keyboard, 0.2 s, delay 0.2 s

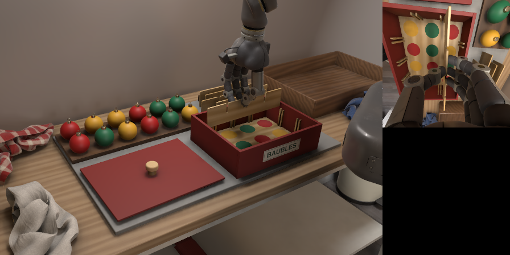R 161 484 1034, -3 100 5, -56 -6 83, 0, tips 0 -12 175, 30 9 177, 0 10 177, -30 10 177. Base. Camera 628, 2 49 87, 100 -3 0

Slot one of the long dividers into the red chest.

> d3 f1 s3 i1 e1
